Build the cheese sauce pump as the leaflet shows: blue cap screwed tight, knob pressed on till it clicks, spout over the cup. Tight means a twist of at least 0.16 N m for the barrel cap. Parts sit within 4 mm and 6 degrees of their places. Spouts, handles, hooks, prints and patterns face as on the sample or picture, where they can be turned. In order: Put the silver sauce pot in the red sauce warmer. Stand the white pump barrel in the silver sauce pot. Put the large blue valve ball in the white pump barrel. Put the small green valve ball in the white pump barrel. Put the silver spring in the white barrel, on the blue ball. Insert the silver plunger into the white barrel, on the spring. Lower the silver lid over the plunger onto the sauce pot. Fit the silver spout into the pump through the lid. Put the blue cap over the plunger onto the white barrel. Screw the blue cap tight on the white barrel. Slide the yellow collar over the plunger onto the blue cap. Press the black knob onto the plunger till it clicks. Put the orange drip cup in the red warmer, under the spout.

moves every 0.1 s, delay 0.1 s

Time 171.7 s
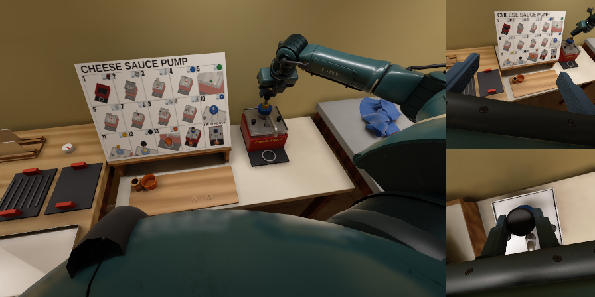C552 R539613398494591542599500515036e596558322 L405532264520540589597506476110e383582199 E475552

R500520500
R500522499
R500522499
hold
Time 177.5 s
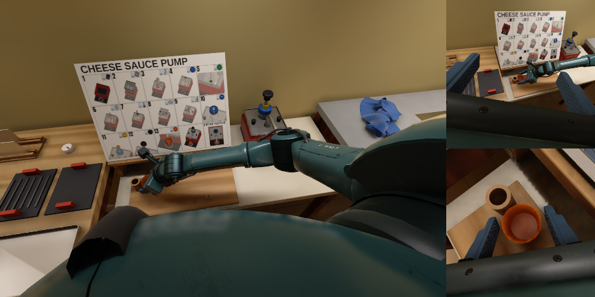C552 R433657333437575518526499596065e539591319 L405532264520540589597506476110e383582199 E475552

hold
R500500500500500500497
hold
R500500500500500500497
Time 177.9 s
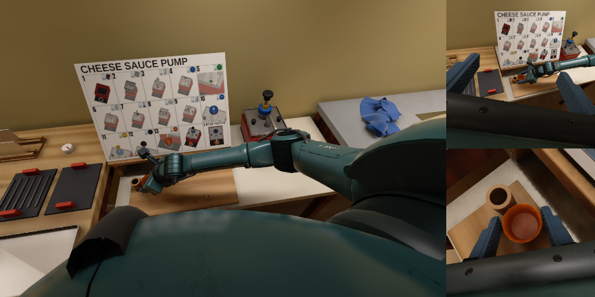C552 R433657333437575518527499596057e539591319 L405532264520540589597506476110e383582199 E475552

hold
R500500500499500500497
hold
R500500500500500500497
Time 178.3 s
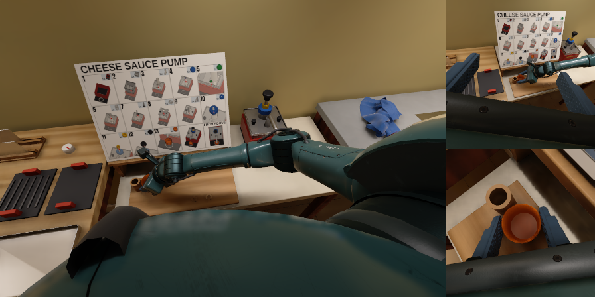C552 R433657333437575518527500596051e539591319 L405532264520540589597506476110e383582199 E475552

R500500500
R500500500500500500497
hold
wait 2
R503496499
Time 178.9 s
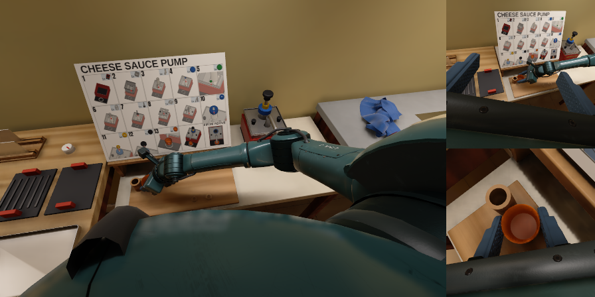C552 R433657333437575518527500596048e539591319 L405532264520540589597506476110e383582199 E475552

R510488498500501500500
R521480497500504500500
R533474497500507500500
R542471499500510500500e542497504
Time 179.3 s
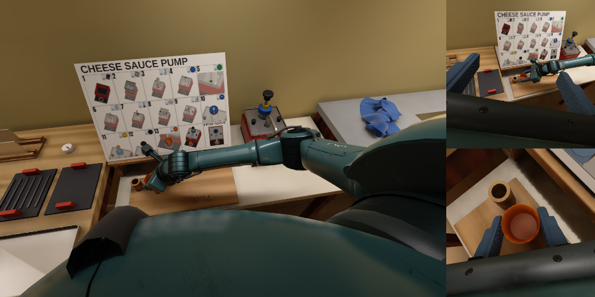C552 R437653332437575519529500596048e544591320 L405532264520540589597506476110e383582199 E475552

R547473503500512500500e545494502
R551479506500512499500e546493499
R554483508500512499500e547491495
R556487510500512500500e548489493
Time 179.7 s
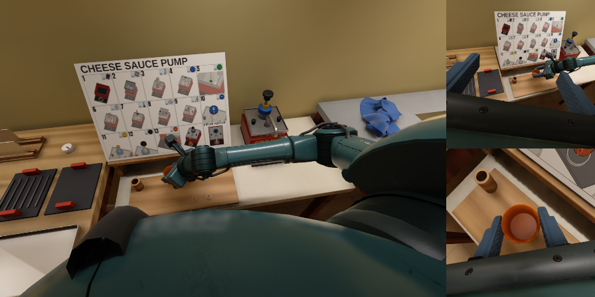C552 R459641333442576530546500589048e563589321 L405532264520540589597506476110e383582199 E475552

R556489512500512500500
R556493514500512500500
R555494515500512500500e545486483
R555497515500511500500e543495472
